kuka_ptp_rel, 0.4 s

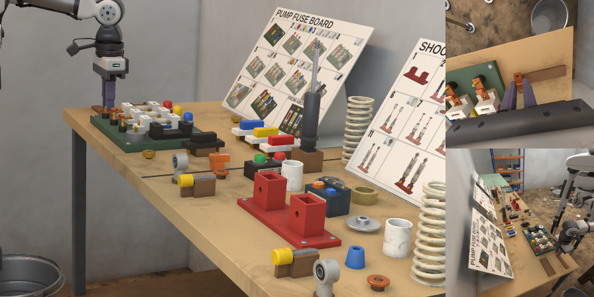R joints -60 102 94 120 82 80 -24, 663 2 802, 0 0 -100, 57 82 1, 13. Torso joints 527. Base. Camera -728 -1085 1208, 84 46 -28, 50 -87 6

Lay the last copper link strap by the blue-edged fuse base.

PTP_REL {A1 2.25, A2 3.60, A3 -5.51, A4 4.79, A5 -5.27, A6 1.78, A7 -7.47}
GRIP(0.2)
